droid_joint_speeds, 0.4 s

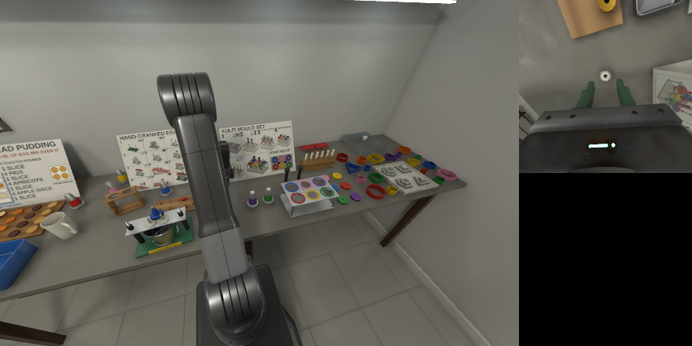R joints -4 42 90 0 48 -76, 548 -28 65, -1 1 -100, 98 -18 -1, 40. Torso joints 474. Base. Camera -86 -23 685, 74 -20 -65, -27 -96 0

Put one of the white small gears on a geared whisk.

[0.00, 0.02, 0.01, 0.00, -0.05, -0.02, 0.63, 0.000, 0.000, 0.000, 0.000]
